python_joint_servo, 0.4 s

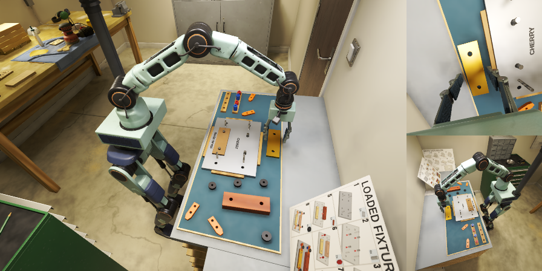R joints -13 54 -6 70 5 57 -83, 640 110 56, -1 0 -100, -100 1 1, 68. Torso joints 402. Base. Camera 549 -608 786, -23 66 -72, 96 25 -8
arm.servo_j([-0.232, 0.944, -0.096, 1.216, 0.093, 0.991, -1.441])
arm.gripper.move(0.068)
torso.move(0.402)
base.move(0.000, 0.000, 0.000)

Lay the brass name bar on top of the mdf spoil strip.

arm.servo_j([-0.234, 0.962, -0.097, 1.224, 0.096, 0.966, -1.425])
